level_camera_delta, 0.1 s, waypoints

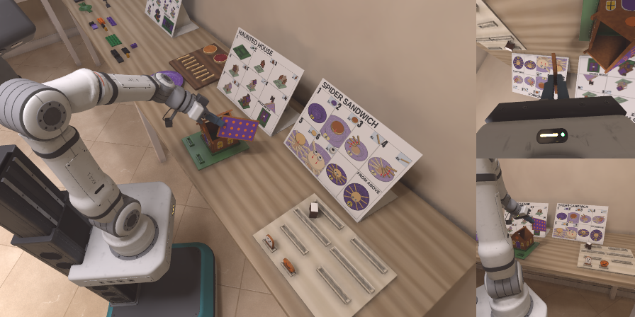R -97 690 706, 72 70 4, -34 30 89, 6. Base. Camera 912, -4 78 62, 100 5 0

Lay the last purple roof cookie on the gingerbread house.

R462499516490484478494 B500500500
